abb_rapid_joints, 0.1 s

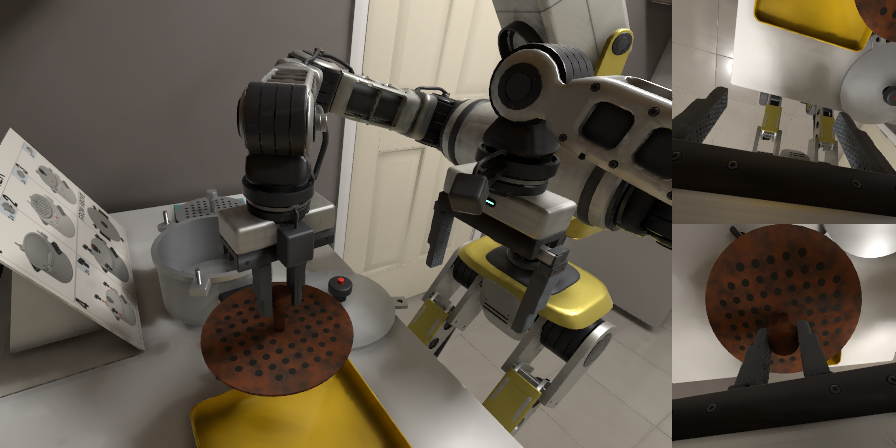R joints 105 6 -97 67 -74 92 -33, 497 5 207, -1 0 -100, -100 -6 1, 27. L joints 105 42 -77 123 -68 102 -95, 320 130 254, 0 0 -100, 0 -100 0, 110. Torso joints 324. Base. Camera 638 317 501, -49 -72 -49, -85 52 7
T_ROB_R: MoveAbsJ [105.2,6.1,-96.7,66.9,-73.9,91.7,-33.3], vmax, fine, tool0;
T_ROB_R: g_MoveTo 27.1;
T_ROB_L: MoveAbsJ [105.3,41.9,-77.4,122.8,-67.7,102.5,-95.3], vmax, fine, tool0;
T_ROB_L: g_MoveTo 110.0;
Set_torso [323.8];
Set_base [0.0,0.0,0.0];

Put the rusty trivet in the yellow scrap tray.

T_ROB_R: MoveAbsJ [102.8,-3.4,-97.1,57.7,-74.9,90.4,-33.2], vmax, fine, tool0;
T_ROB_R: g_MoveTo 17.2;
Set_base [0.1,0.0,0.0];
